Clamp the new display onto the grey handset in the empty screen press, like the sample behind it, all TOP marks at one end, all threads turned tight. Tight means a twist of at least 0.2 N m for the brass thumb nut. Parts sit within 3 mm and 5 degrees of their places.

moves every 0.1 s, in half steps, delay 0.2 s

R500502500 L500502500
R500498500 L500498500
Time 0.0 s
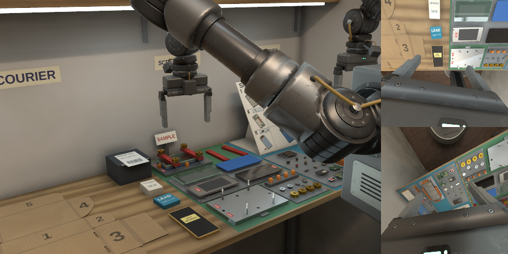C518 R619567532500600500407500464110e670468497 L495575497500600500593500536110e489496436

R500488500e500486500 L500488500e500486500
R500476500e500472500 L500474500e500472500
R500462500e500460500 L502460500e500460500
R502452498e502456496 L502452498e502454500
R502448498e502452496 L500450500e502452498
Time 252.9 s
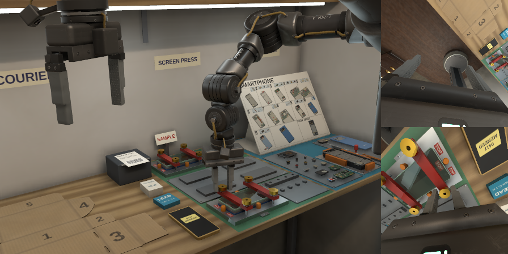C518 R519626500500600500403500475026e552518534 L464538389500600500543500590110e502459340

hold
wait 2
R500502500500546500500
R500502500500592500500
R500502500500614500500
R500502500500616502500
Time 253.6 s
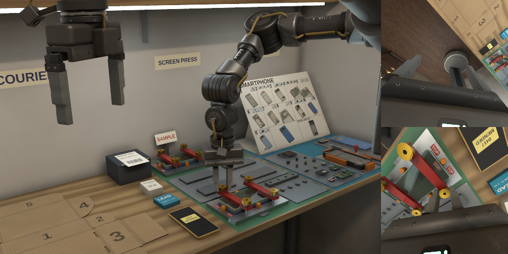C518 R519626500500600500401500485025e552518535 L464538389500600500543500590110e502459340

R500502500500618502500
R502502500500620500500
R502502500500618500500
R502502498500618500500
R502502498500618500500
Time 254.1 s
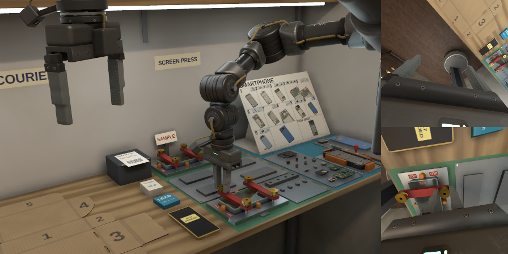C518 R518626500500600500435500576025e555526538 L464538389500600500543500590110e502459340

R502502498500618500500e508522502
R502502496500608500500
R502502496500596500500
R502502496500590500500e500500500
R502502496500590500500
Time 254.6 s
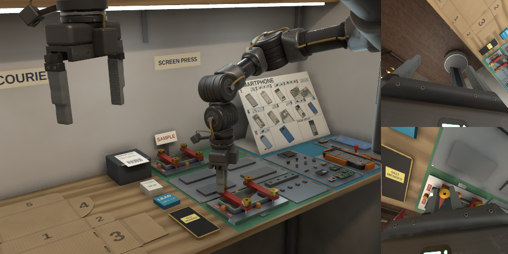C518 R518626501500600500538500593025e557532539 L464538389500600500543500590110e502459340

R502502494500590500500e500500500
R502502494500588500500e496494498
R502502494500588500500
R502502494500590500500e498498498
R500502494498592500500e500500500
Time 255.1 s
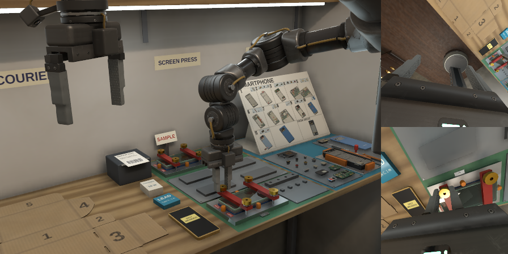C518 R518626501500600501592500539025e557533539 L464538389500600500543500590110e502459340

R500502494498590500500
R500504494498590502500e500500500
R500504496500586500500
R500504500500566500500
R502502500500546500500
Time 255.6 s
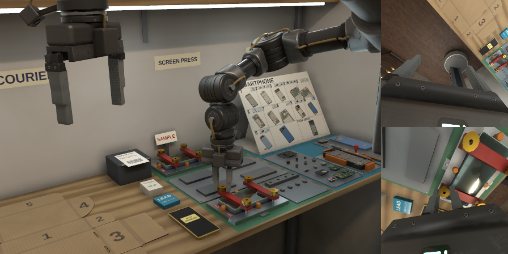C518 R518626500499600500593500463025e558533539 L464538389500600500543500590110e502459340

R502502502500534500490e502502502
R504504500500532500500
R504504500500530500500e494488498
R502502500500494500500e500500500
hold
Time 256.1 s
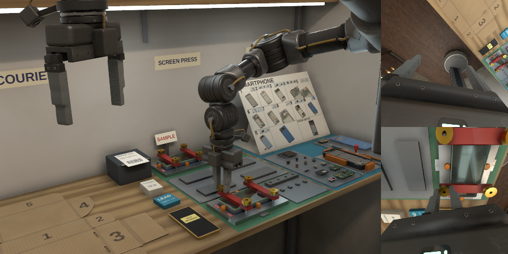C518 R518626500499600500574500433024e558534539 L464538389500600500543500590110e502459340

R502502500500488500500
hold
hold
R500502500500542500500e496492498
R500502502500580500500
R500502500500570500500
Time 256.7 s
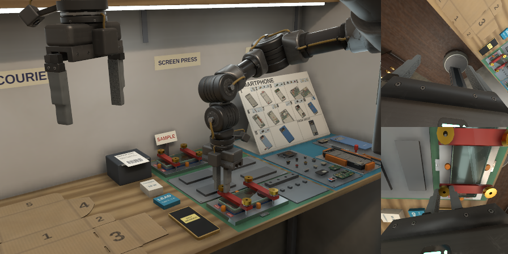C518 R518626500499600500576500434023e558534539 L464538389500600500543500590110e502459340

R500502500500530500500
hold
R502502500500504500500
hold
hold
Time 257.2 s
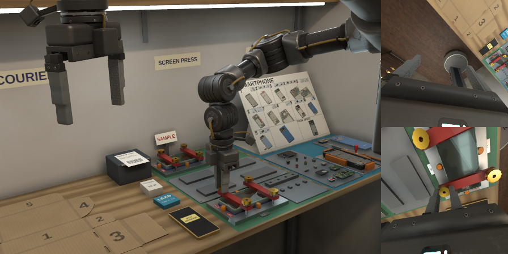C518 R518626500500600500546500411024e558534539 L464538389500600500543500590110e502459340

R502502500500502500514
hold
hold
hold
R500502500500476500500e494486498
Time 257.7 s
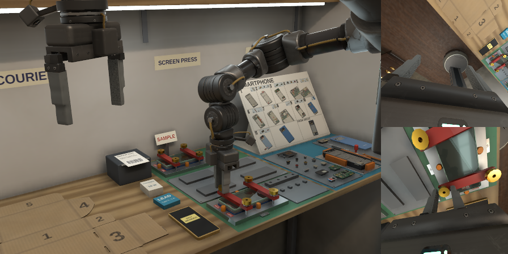C518 R518626500500600500545500411037e558534539 L464538389500600500543500590110e502459340

R500500500500432500500
R498496500500398498500
R500492500500386498500
R500488500498382500500
R502480502498382500500e490456500
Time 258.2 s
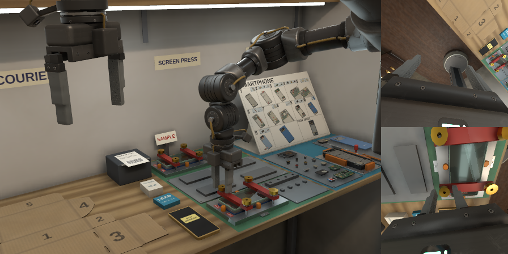C518 R518626501500600500576500435038e557531539 L464538389500600500543500590110e502459340

R510480506500382500500
R521484515500384500500
R533494523500384500500
R539498529498382500500e517470527
R543502532498382500500e519470527
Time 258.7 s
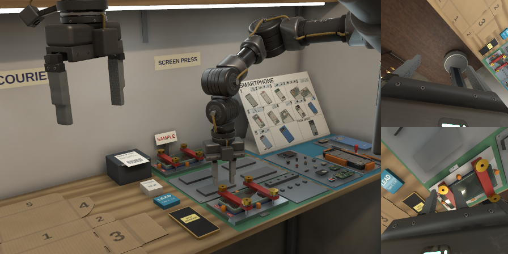C518 R520621502500600500595500531038e556521540 L464538389500600500543500590110e502459340

R545502532500382500500e523468529 Le498498500
R545502532500384500500e527480531 Le498498502
R545502532500384500500e533494535 Le500500502
R543504530498384500500e535504535
R537508525498382500500e533510531
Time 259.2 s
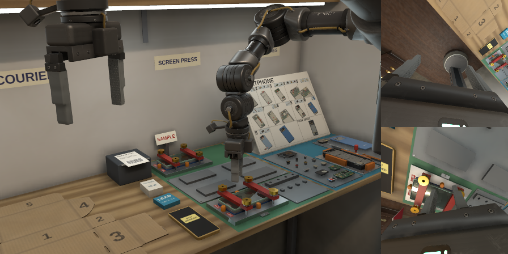C518 R530621509500600500532500595038e561514547 L464538389500600500543500590110e502459340

R529514519500382500500e523510519
R516520511500382500500e516522513
R506522504500384500500
R502522502500384500500e502518500
R500516500500382500500e500510500
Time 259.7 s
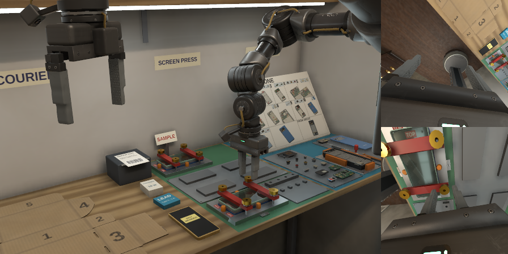C518 R539623515500600500428500569038e568516554 L464538389500600500543500590110e502459340

R500508500500382500500e496502496
R500504500500406500479
R500502500500452500500
R500504500500486500500
hold
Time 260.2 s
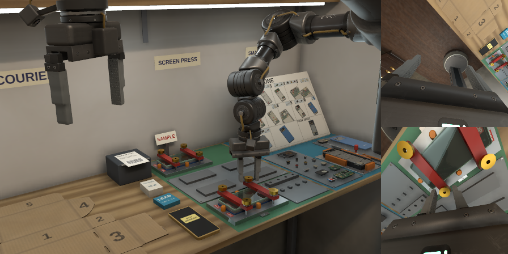C518 R539626515500600500402500479038e568518553 L464538389500600500543500590110e502459340

hold
hold
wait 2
R500502500500546500500
R500502500500592500500
R500502500500616500500
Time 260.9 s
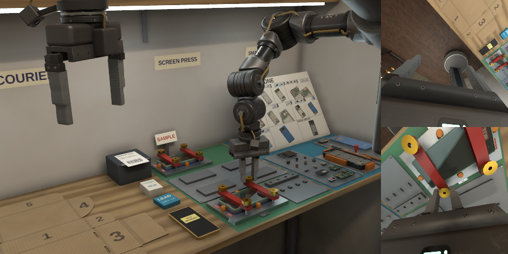C518 R539626515500600500403500475025e567518553 L464538389500600500543500590110e502459340

R500502500500618500500
R500502500500620500500e508516504
R500502500500620500500
R500502500500618500500
R500502500500618500500
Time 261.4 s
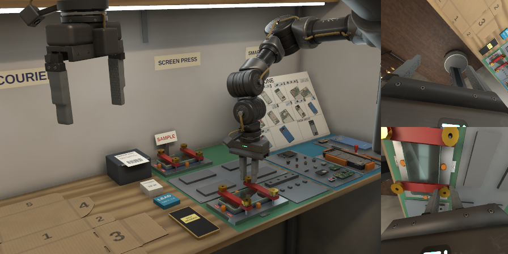C518 R539626515500600500427500568025e570523555 L464538389500600500543500590110e502459340

R500502500500618500500
R498502502500616500500e506514502
R498502502500610500500
R498502502502600500500
R502502502502594498500
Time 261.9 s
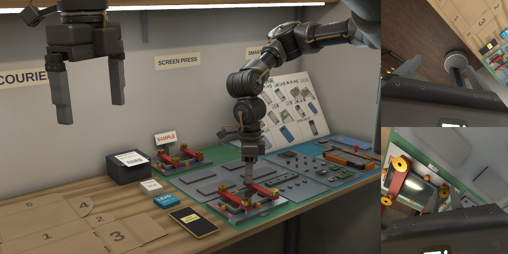C518 R539626515500600499519501598025e573528556 L464538389500600500543500590110e502459340

R502502500500592500490
R502504500500594500500
R502504500500592500500e504510500
R500504500500592500500
R500504500500592500500
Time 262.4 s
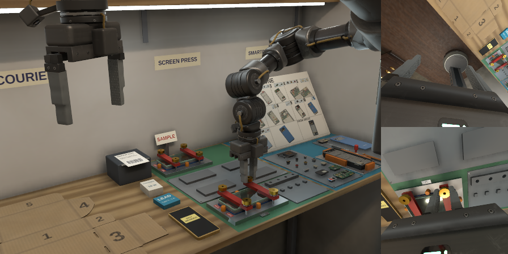C518 R539626515500600500585500552024e574531557 L464538389500600500543500590110e502459340

R500504500500592500500e498496500
R500504500500588500500
R500504500500570500500
R500504500500548500500
R500504500500534500500
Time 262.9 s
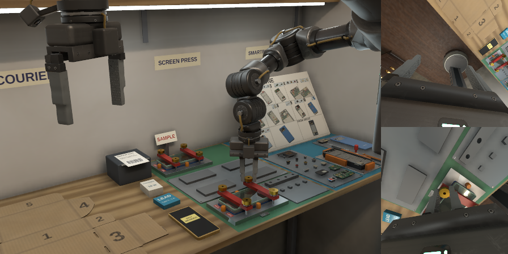C518 R539626515500600500598500478023e575532557 L464538389500600500543500590110e502459340

R500504500500532500500e496496498
R500504500500532500500
R500504500500532500500
R500502500500492500500
hold
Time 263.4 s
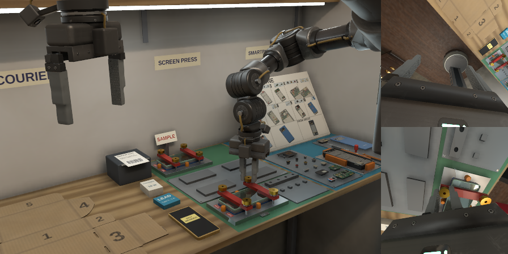C518 R539626515500600500588500452023e575532557 L464538389500600500543500590110e502459340

hold
hold
hold
R500502500500542500500
R500502500500580500500e498494500
R500502500500570500500
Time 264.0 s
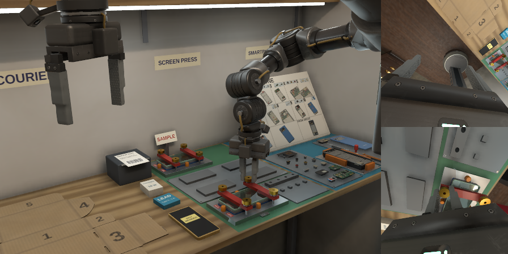C518 R539626515500600500589500455023e575532557 L464538389500600500543500590110e502459340

hold
hold
hold
R500502500500502500513
hold
hold
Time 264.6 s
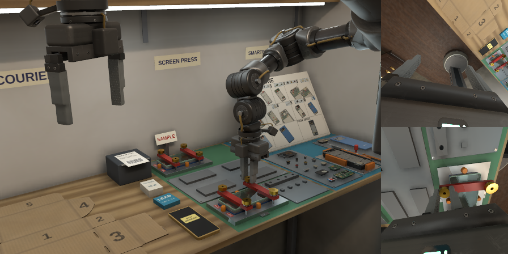C518 R539626515500600500566500425024e575532557 L464538389500600500543500590110e502459340

R500502500500502500500
R500502500500476500500
R500500500500430500500e492484498
R500496500500394500500
R500490500500382500500
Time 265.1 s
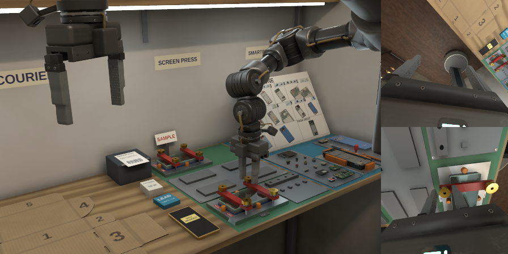C518 R539626515500600500569500428037e575532557 L464538389500600500543500590110e502459340

R500486496500380500500
R500478490500380500500e484466493
R497480478500378500500e475464485
R493488462500378500500e465470475
R492498446500378500500
